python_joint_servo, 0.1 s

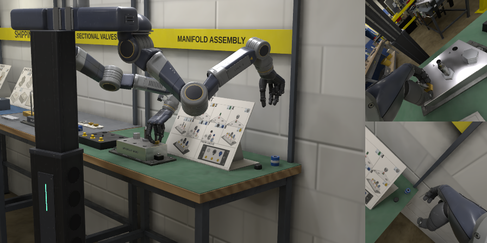R joints 89 60 -46 81 63 -87 -24, 403 -588 291, 0 0 -100, 99 -10 0, 49, tips 15 15 124, 24 79 125, 6 79 125, -10 40 66, -21 39 60. L joints -24 62 -66 29 76 -108 -147, 399 -69 84, 0 0 -100, 95 -32 0, 22, tips 16 -28 124, 24 -64 125, 6 -66 125, -10 -43 56, -22 -42 51. Torso joints 775. Base. Camera -1381 -1355 571, 83 53 -18, 54 -84 0
right.servo_j([1.556, 1.048, -0.802, 1.408, 1.093, -1.524, -0.411])
right.gripper.move(0.049)
right.move_thumb(0.015, 0.015, 0.124)
right.move_index(0.024, 0.079, 0.125)
right.move_middle(0.006, 0.079, 0.125)
right.move_ring(-0.010, 0.040, 0.066)
right.move_little(-0.021, 0.039, 0.060)
left.servo_j([-0.416, 1.089, -1.145, 0.507, 1.322, -1.892, -2.564])
left.gripper.move(0.022)
left.move_thumb(0.016, -0.028, 0.124)
left.move_index(0.024, -0.064, 0.125)
left.move_middle(0.006, -0.066, 0.125)
left.move_ring(-0.010, -0.043, 0.056)
left.move_little(-0.022, -0.042, 0.051)
torso.move(0.775)
base.move(0.000, 0.000, 0.000)

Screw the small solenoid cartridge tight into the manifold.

right.move_index(0.024, 0.078, 0.125)
right.move_middle(0.006, 0.080, 0.125)
right.move_little(-0.021, 0.039, 0.059)
left.servo_j([-0.306, 1.043, -1.110, 0.616, 1.388, -1.818, -2.288])
left.gripper.move(0.029)
left.move_thumb(0.016, -0.024, 0.124)
left.move_index(0.024, -0.069, 0.125)
left.move_middle(0.006, -0.071, 0.125)
left.move_ring(-0.010, -0.044, 0.056)
left.move_little(-0.021, -0.041, 0.052)
